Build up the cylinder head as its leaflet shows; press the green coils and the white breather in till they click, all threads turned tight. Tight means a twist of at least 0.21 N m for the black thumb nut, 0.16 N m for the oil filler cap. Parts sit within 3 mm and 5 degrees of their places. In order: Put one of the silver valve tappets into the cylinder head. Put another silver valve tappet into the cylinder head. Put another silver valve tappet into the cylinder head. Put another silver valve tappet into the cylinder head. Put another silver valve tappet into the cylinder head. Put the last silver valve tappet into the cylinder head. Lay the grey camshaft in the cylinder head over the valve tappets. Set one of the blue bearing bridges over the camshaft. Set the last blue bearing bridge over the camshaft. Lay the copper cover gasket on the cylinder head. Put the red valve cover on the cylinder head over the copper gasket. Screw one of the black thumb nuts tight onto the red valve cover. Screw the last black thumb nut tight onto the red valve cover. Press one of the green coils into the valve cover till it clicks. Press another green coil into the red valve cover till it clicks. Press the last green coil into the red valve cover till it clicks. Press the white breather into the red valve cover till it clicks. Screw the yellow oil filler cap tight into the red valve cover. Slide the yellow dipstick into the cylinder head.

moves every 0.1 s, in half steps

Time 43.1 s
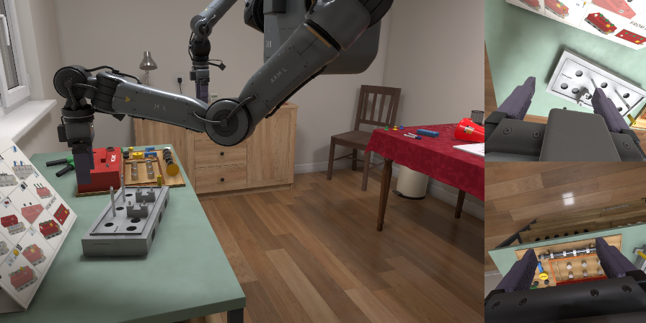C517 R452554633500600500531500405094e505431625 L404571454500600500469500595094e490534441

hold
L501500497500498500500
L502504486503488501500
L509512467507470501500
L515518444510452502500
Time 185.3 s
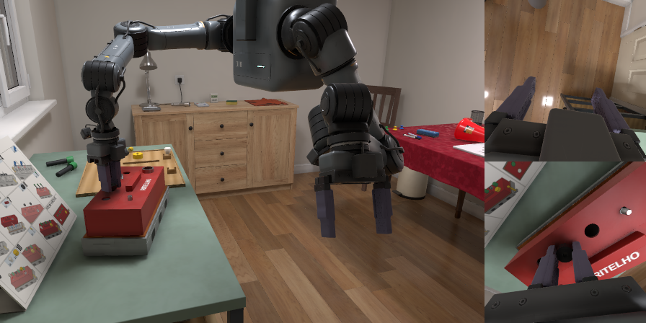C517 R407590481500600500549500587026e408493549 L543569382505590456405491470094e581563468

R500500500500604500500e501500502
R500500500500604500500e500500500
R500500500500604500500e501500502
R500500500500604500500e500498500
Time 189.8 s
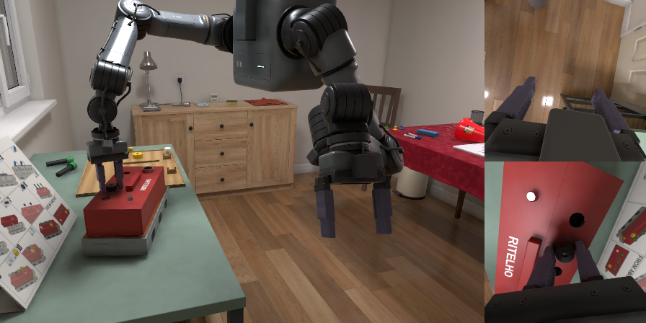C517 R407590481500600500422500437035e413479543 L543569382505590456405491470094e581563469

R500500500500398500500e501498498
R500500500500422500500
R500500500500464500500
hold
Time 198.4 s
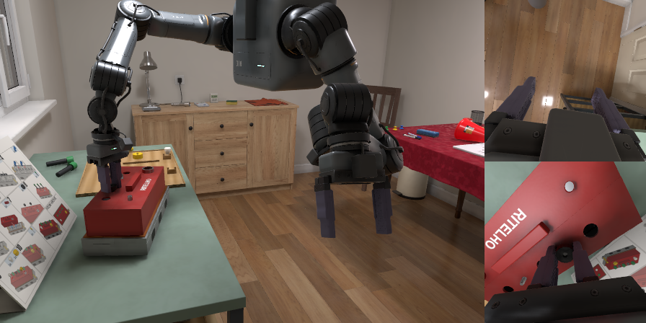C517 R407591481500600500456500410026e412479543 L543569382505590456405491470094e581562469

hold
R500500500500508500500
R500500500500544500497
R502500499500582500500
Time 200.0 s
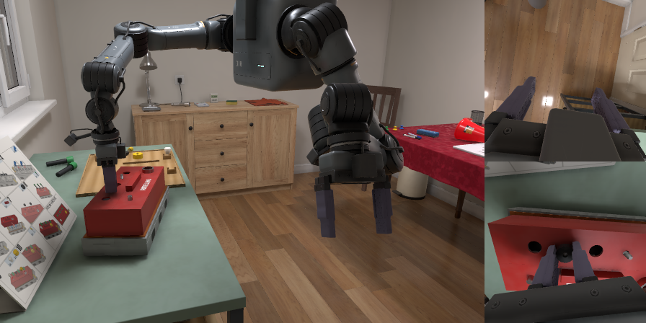C517 R407591481500600500480500598026e409493549 L543569382505590456405491470094e581562469

R500500500500602500500e499504504
R500500500500602500500e500502500
R500500500500600500500e501500502
R500500500500600500500e501498502
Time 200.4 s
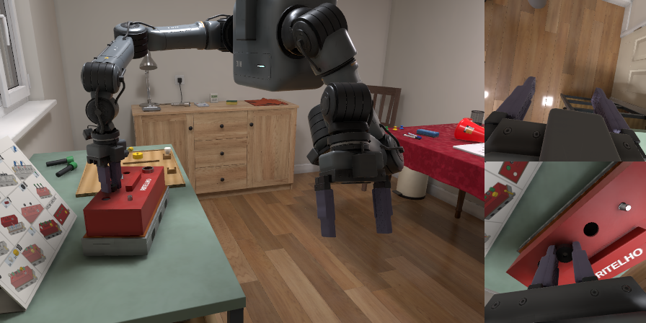C517 R407591481500600500546500589026e409494549 L543569382506589456405491470094e581562468

R500500500500602500500e499502498
R500500500500602500500e501498502
R500500500500602500500e501500502
R500500500500602500500e501496496
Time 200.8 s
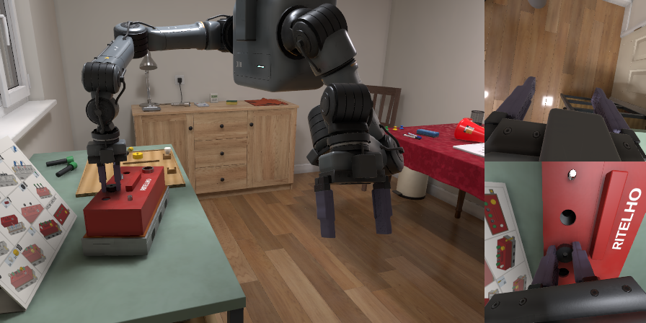C517 R407591481500600500598500521026e409494549 L543569382505590456405491470094e581562468

R500500500500602500500e501494496
R500500500500602500500e500502500
R500500500500602500500e500502500
R500500500500602500500e500504500
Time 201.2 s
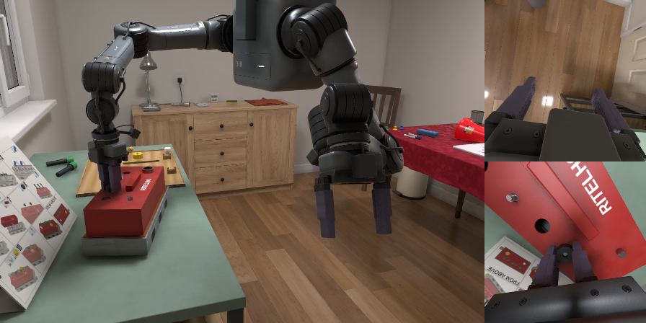C517 R407591481500600500584500445026e409493549 L543569382505590456405491470094e581562469

R500500500500602500500
R500500500500594500500
R500500500500558500500
hold
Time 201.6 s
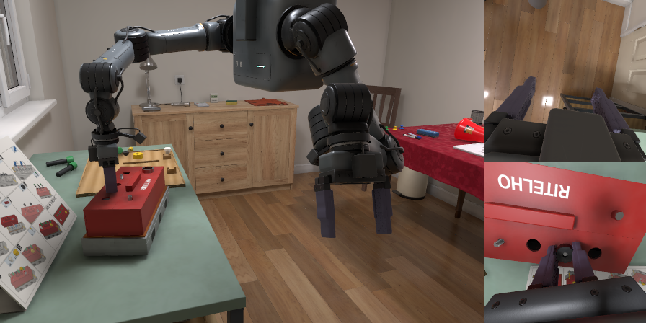C517 R407591481500600500535500406026e409497550 L543569382505590456405491470094e581562468

hold
R500500500500500500500
hold
R500500500500500500510
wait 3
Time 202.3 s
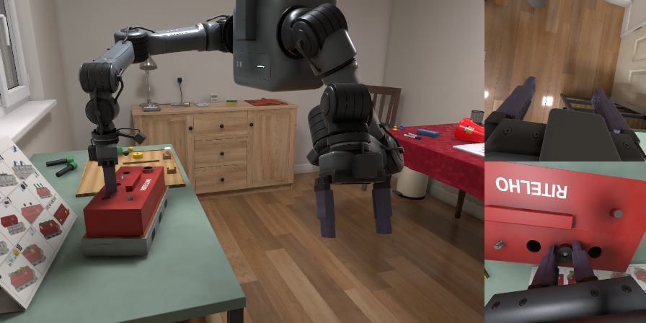C517 R407591481500600500533500406031e409498550 L543569382505590456405491470094e581562468

hold
hold
R500500500500492500500
R500500500500456500500e500484494
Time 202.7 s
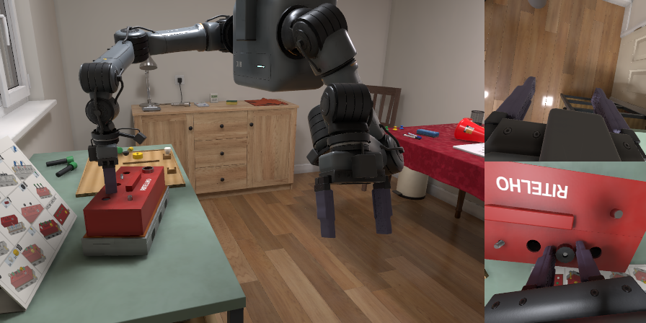C517 R407591481500600500536500407036e409497550 L543569382505590456405491470094e581562468

R502500499500418500500
R499500498500402500500
R500500500500398500500
R500498500500398500500e502470493
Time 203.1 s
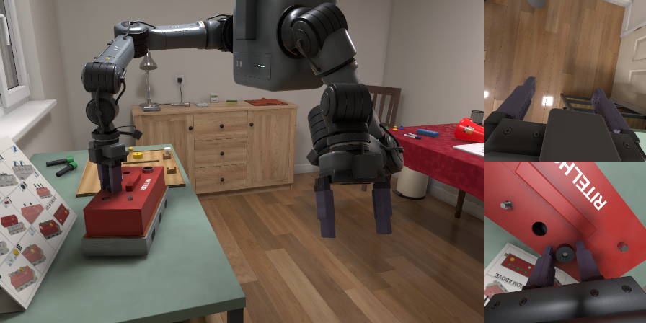C517 R407591481500600500588500452036e409492548 L543569382505590456405491470094e581562469

R500500500500400500500
R500500500500398500500e506468490
R500500500500398500500
R500500500500400500500
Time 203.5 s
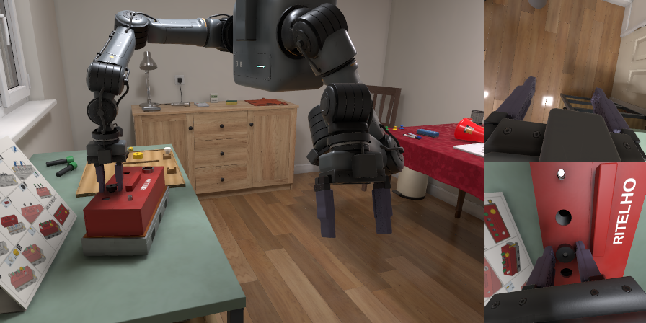C517 R407591481500600500596500528036e410485546 L543569382505589456405491470094e581562468

R500500500500398500500e511468487
R500500500500398500500
R500498500500398500500e505484495
R502498499500398500500e500498500
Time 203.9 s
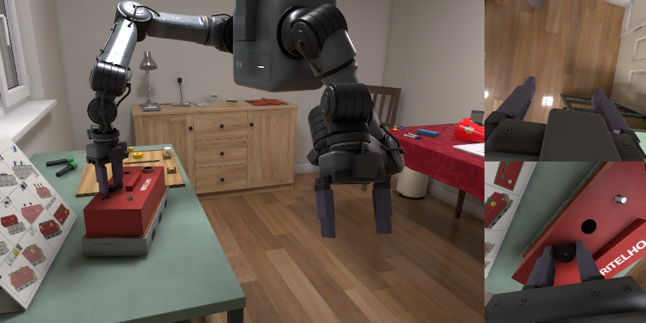C517 R407591481500600500548500588036e412480544 L543569382505589456405491470094e581562468

R500502500500400500500e500500500
R500502500500400500500e500500500
R500498500500398500500e500500500
R500500500500398500500e500496500
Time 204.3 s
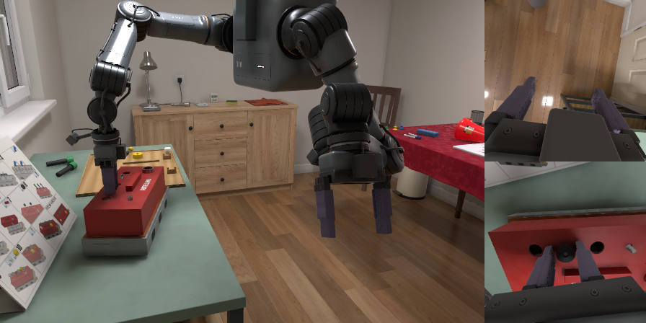C517 R407591481500600500473500596036e412480544 L543569382505589456405491470094e581562468

R500500500500398500500e501498498
R500500500500398500500e500500500
R500500500500398500500e500502500
R498500501500398500500e500498500
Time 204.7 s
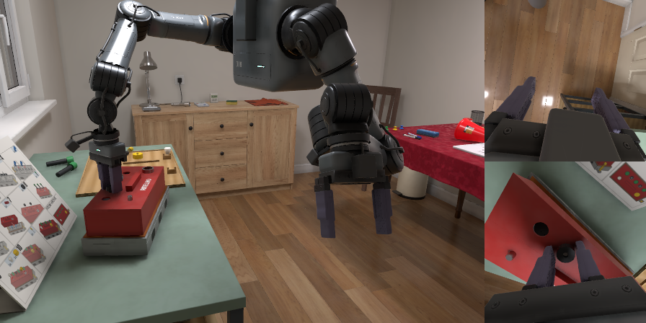C517 R407591481500600500413500549036e412480543 L543569382505590456405491470094e581562468

R500500500500398500500e500498500
R500500500500398500500e500500500
R500500500500406500500e500502500
R500500500500442500500
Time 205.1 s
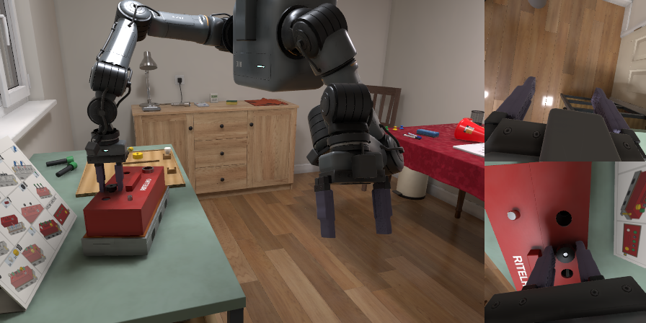C517 R407591481500600500403500475036e412480543 L543569382505590456405491470094e581562468

hold
hold
R500500500500500500493
hold
hold
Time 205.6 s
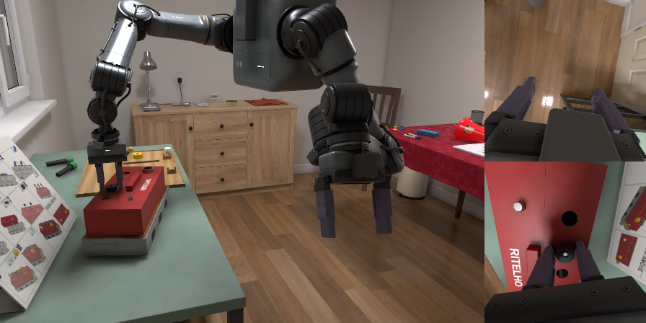C517 R407591481500600501406500466036e413480543 L543569382505590456405491470094e581562468

hold
R500500500500500500493
hold
R500500500500500500493
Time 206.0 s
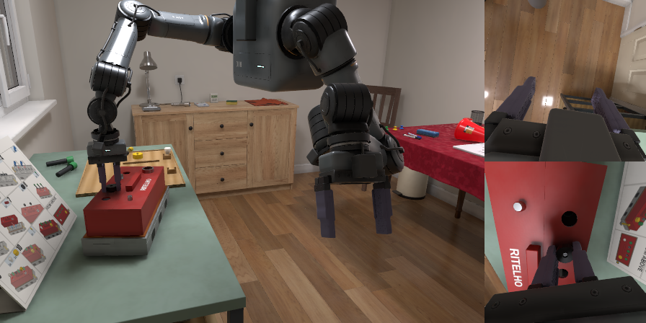C517 R407591481500600500406500466026e413479543 L543569382505590456405491470094e581562468

hold
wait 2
R500500500500542500500
R500500500500586500500
R500500500500600500500
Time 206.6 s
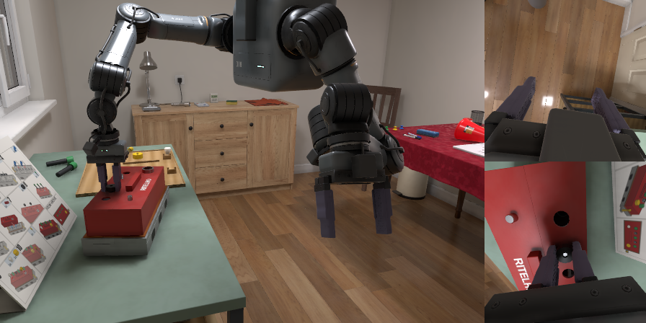C517 R407591481500600501400500498025e411482544 L543569382505590456405491470094e581562468

R500500500500600500500
R500500500500598500500
R500500500500598500500
R500500500500600500500
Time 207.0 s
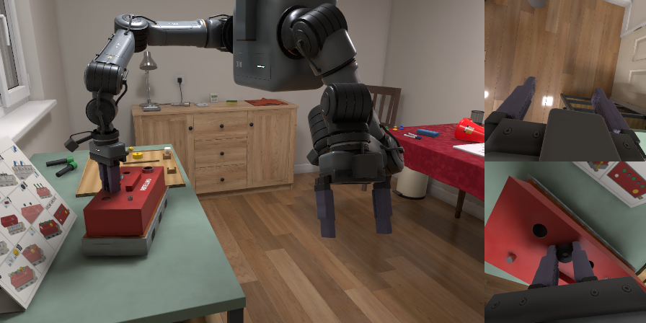C517 R407591481500600500427500568025e409489547 L543569382505590456405491470094e581562468

R500500500498600501500
R500500500498600501500
R500500500500600500500e499508504
R500500500500598500500e501498502
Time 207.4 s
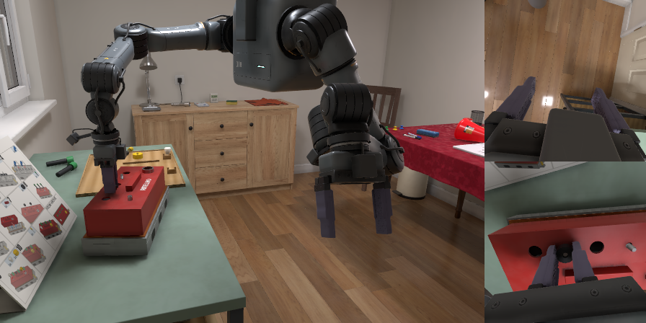C517 R407591481500600500495500600025e409494549 L543569382505590456405491470094e582563468

R500500500500598500500e501498502
R500500500500600500500e501502502
R500500500500600500500e501500502
R500500500500600500500e501498502
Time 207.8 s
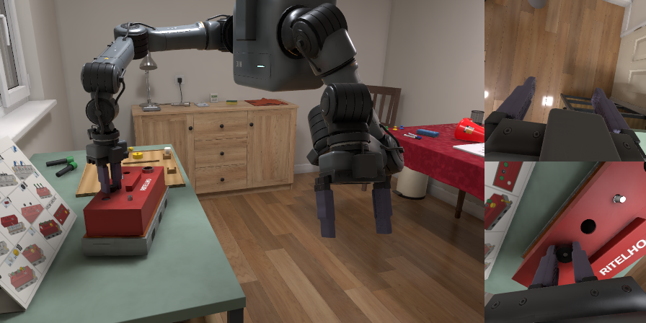C517 R407591481500600500558500581025e409494549 L543569382505590456405491470094e581562468

R500500500500600500500e500500500
R500500500500600500500e501498502
R500500500500598500500e501500502
R500500500500582500500e501498502
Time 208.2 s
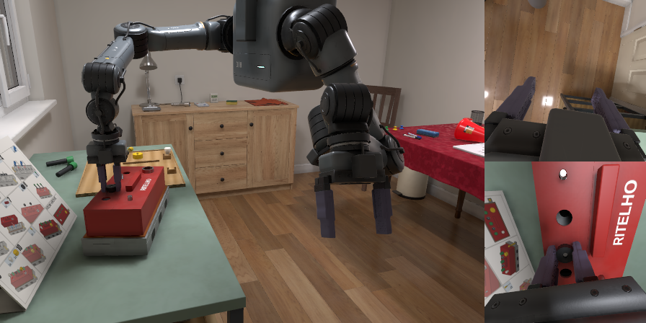C517 R407591481500600500599500512027e409494549 L543569382505590456405491470094e582563468

R500500500500562500500e499496498 Le497500503
R500500500500542500493
R499500498500530500500
R500500500500520500500
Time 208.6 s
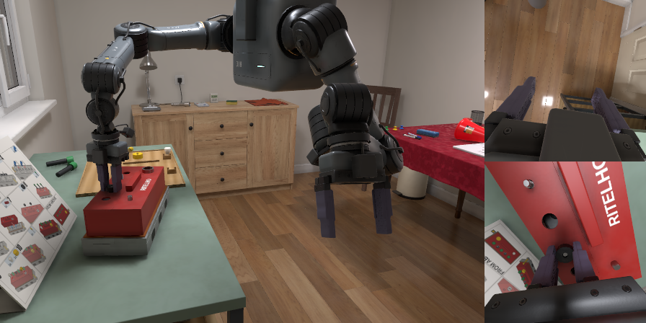C517 R407591481500600500597500477027e409494549 L543569382505590456405491470094e581563469

R500500500500512500500
hold
hold
hold
hold
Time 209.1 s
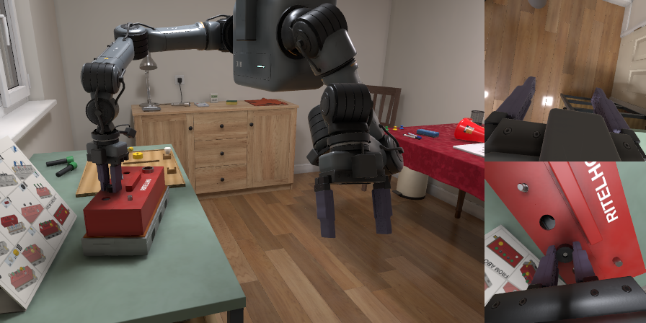C517 R407591481500600500596500471027e409495549 L543569382505590456405491470094e581563469

R500500500500526500500e501496502
R500500500500550500500e501490496
R500500500500536500500
hold
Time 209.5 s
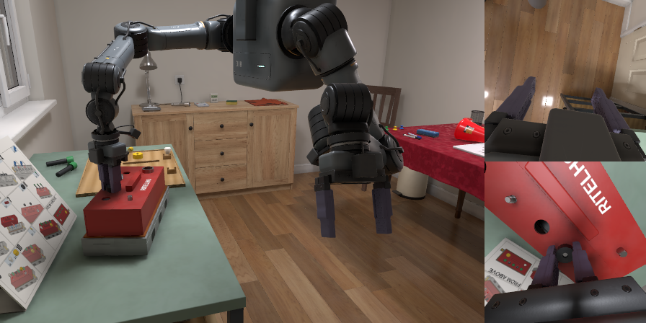C517 R407591481500600500587500451026e409493549 L543569382505589456405491470094e581562469

hold
R500500500500502500504
R500500500500502500513
hold
hold
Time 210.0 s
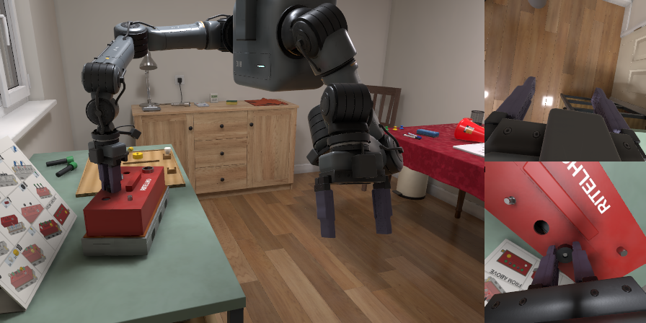C517 R407591481500600500587500450026e409494549 L543569382505590456405491470094e581562469

hold
hold
hold
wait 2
R500478500
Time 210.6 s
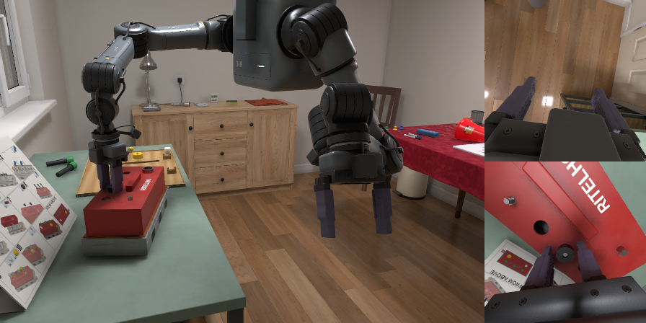C517 R407591481500600500586500450039e409494549 L543569382505590456405491470094e581562469

R499458504e492464508
R492458523e486452525 Le500502500
R488470547500496500500e477462546
R480488572500488500500
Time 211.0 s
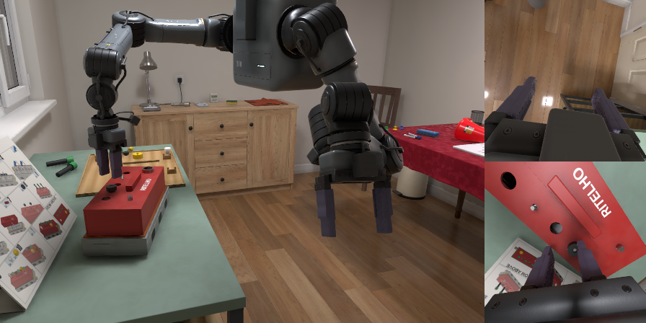C517 R406583486500600500587500451039e406485554 L544569382505589456405491470094e581562469

R476506594500484500500
R473510605500482500500
R471512605500480500500e477490598
R470514603500480500500e485490591
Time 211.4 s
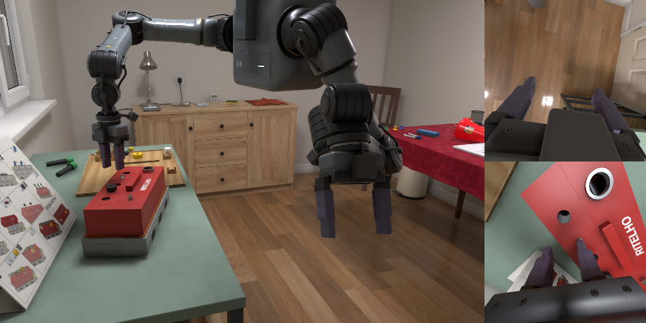C517 R399585511499600499594501465039e399484575 L543569382505590456405491470094e581563469

R473514605502482499500e490494594
R473514605502482499500e495496597
R471514605500482500503e502494597
R471514605500482500500
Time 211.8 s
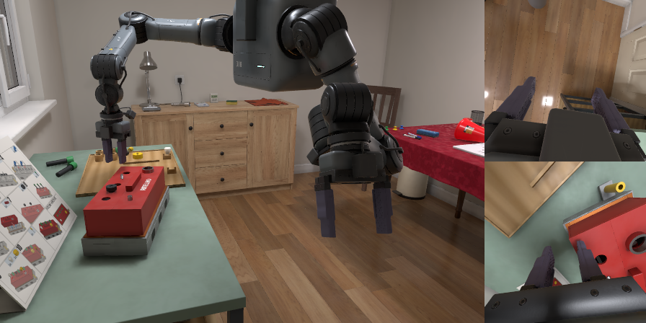C517 R392588535499600499598501479039e398482597 L543569382505590456405491470094e581563469

R473514605500480500505
R473514605500480500500
R471514605500482500500e526512595
R471514605502482499500e529518585
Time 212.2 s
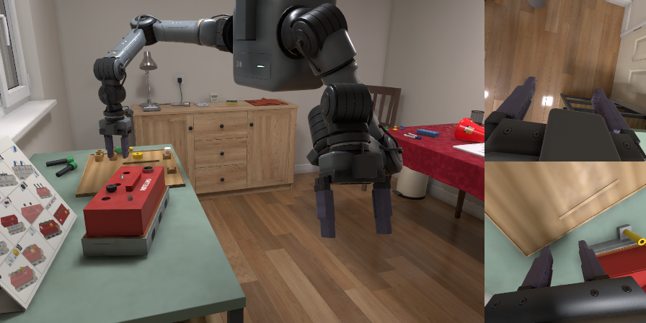C517 R386591559500600499600500493044e403484618 L543569382505590456405491470094e581563469

R473514605502482499503e533518584
R472512603500480500500e538516579
R469514606500480500500e541518574
R471516605500482500500
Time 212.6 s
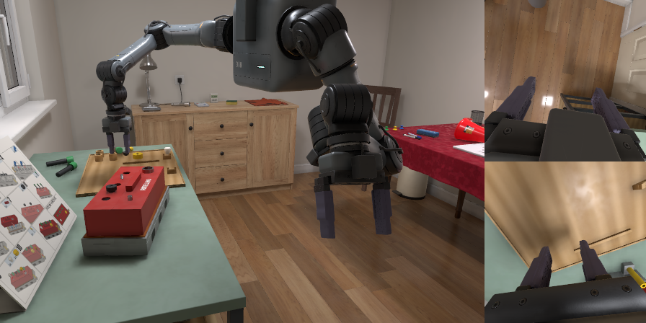C517 R380594582500600499600500508047e411488636 L543569382505590456405491470094e581563469

R473512605501482502500
R471512605501480502500
R471514605500480500500
R471514605500480500500
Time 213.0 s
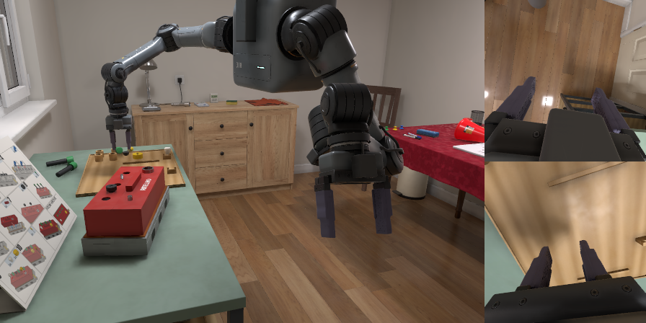C517 R373597606500600499597500523047e420490647 L543569382505590456405491470094e581563468

R470514603502480501500
R472514603502482499500
R471512605500482500500
R471512605501480502500
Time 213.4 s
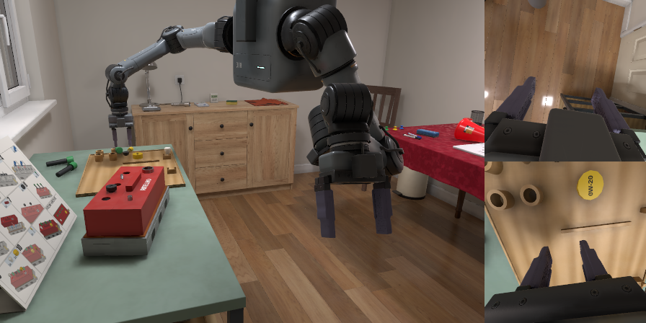C517 R367600627500600499594500535047e425492652 L543569382505590456405491470094e581563468

R471514605501480502500
R473514605500482500500
R472514603500482500500
R473522592501484502500
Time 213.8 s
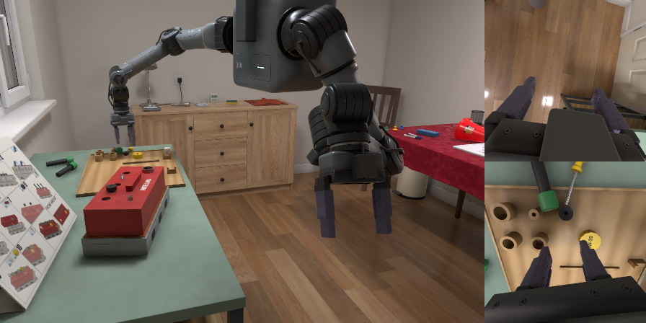C517 R360604653500600499587500550047e424494652 L543569382505590456405491470094e581563468

R477532577502486501500
R486540549
R494540522500498500500
R498524507
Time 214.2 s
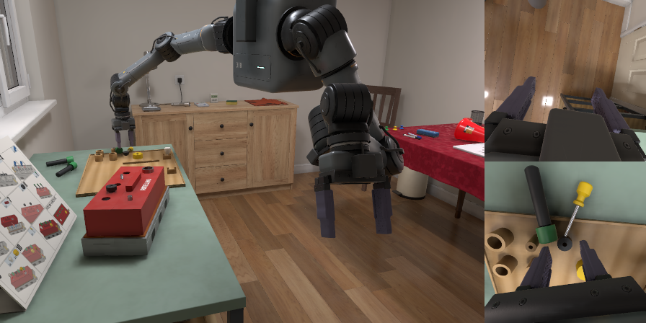C517 R358612662500600499584500554047e419499645 L543569382506589456405491470094e581563468

R500508500
hold
hold
R499516498
